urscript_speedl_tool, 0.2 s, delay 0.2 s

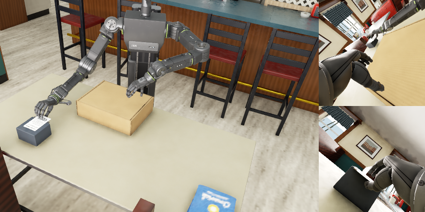R -529 948 1166, -20 58 -79, -14 -82 -56, 23, tips 12 21 104, 18 56 105, 3 56 106, -10 57 102, -23 59 92. L -59 855 1304, -18 98 -8, 90 20 40, 70, tips 13 2 105, 17 -80 105, 3 -81 105, -10 -81 102, -23 -81 89. Base. Camera 1031, 5 58 82, 100 -9 0

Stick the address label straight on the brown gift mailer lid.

speedl(in_tool([0.001, -0.009, -0.001, 0.00, 0.00, 0.00]), a=5) # right
rq_move(223) # right
set_thumb([0.000, 0.014, -0.001]) # right
set_index([0.000, -0.013, 0.000]) # right
set_middle([0.000, -0.016, 0.000]) # right
set_ring([0.000, -0.013, 0.000]) # right
set_little([0.000, -0.013, 0.000]) # right
speedl(in_tool([0.000, 0.000, 0.000, 0.00, 0.00, 0.00]), a=5) # left
rq_move(33) # left
set_thumb([0.000, 0.000, 0.000]) # left
set_index([0.000, 0.000, 0.000]) # left
set_middle([0.000, 0.000, 0.000]) # left
set_ring([0.000, 0.000, 0.000]) # left
set_little([0.000, 0.000, 0.000]) # left
set_base([0.000, 0.000, 0.00])
